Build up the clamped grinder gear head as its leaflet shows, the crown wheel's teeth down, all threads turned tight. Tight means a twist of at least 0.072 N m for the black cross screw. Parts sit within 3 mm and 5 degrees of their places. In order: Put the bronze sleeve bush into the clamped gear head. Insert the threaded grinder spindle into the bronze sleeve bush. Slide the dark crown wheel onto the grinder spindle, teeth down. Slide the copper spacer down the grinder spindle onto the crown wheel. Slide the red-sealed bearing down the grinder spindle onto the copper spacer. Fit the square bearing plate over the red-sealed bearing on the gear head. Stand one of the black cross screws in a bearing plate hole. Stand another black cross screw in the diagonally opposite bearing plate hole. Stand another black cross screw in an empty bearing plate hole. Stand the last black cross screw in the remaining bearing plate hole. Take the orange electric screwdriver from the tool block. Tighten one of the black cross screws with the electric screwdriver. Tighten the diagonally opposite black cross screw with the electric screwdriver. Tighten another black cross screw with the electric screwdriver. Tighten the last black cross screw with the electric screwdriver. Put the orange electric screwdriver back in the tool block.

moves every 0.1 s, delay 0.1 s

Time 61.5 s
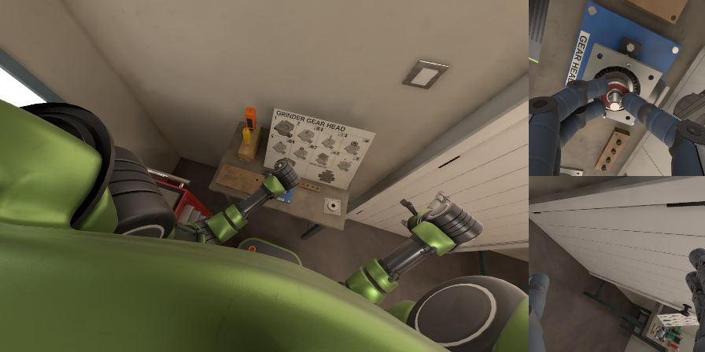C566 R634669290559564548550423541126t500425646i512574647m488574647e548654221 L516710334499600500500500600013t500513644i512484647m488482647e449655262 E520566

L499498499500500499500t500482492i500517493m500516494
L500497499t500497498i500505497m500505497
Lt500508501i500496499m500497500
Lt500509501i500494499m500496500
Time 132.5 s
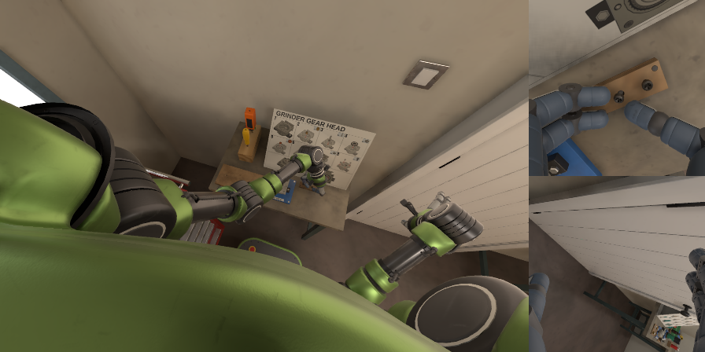C566 R634670290559564548550424541126t500425646i512574647m488574647e548654220 L554726332500600500565500424012t500515629i512486630m488486630e481645290 E520566

hold
Lt500495500i500504500m500504500
hold
Li500504500m500504500
L499499499500501500500t500495500i500505500m500505500
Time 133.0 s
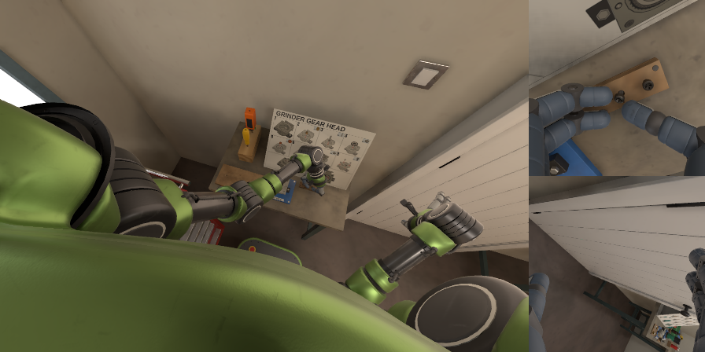C566 R634670290559564548550424541126t500425646i512574647m488574647e548654220 L554726332500600500565500424006t500512629i512489630m488488630e480645290 E520566

Lt500495500
Li500505500m500505500
Lt500500499i500501500m500499500
Lt500500499i500501499m500499500
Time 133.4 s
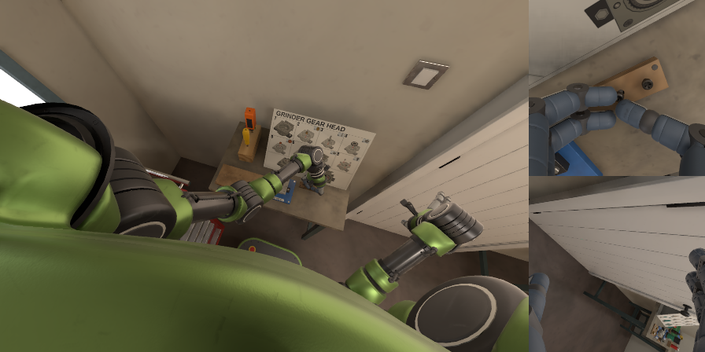C566 R634670290559564548550423541126t500425646i512574647m488574647e548654220 L554726332500600500564500423000t500508630i512491631m488493630e481645290 E520566

Li500501498
Lt500498500i500503499m500501500
Li500503499
hold
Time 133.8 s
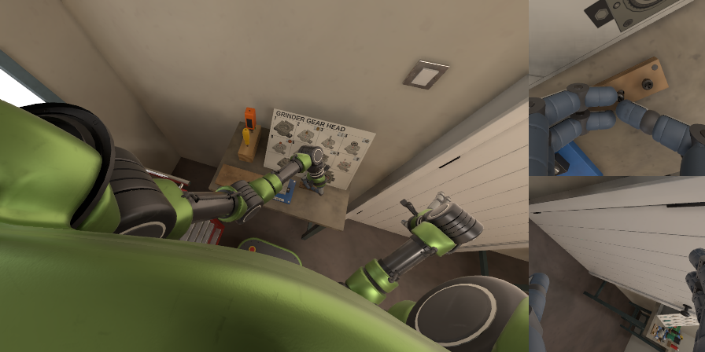C566 R634670290559564548550424541126t500425646i512574647m488574647e548654220 L554726332500600500564500423000t500508629i512491631m488493630e481645290 E520566

Lt500498499
hold
L500499500
L501498500
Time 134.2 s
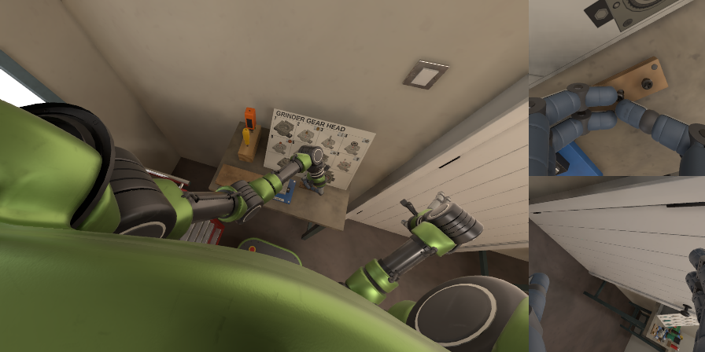C566 R634670290559564548550423541126t500425646i512574647m488574647e548654220 L554726332500600500564500423000t500508630i512491631m488493630e481645290 E520566

hold
L500497499
L500496499
hold
